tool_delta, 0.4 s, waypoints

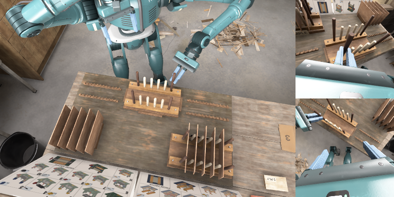R -101 547 554, 19 94 -30, -83 -1 -56, 110. L 120 728 453, -53 57 -63, -76 1 65, 11. Base. Camera 874, 0 90 44, 100 0 0

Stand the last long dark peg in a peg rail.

R500500500 L499499502500500500489 B500500500
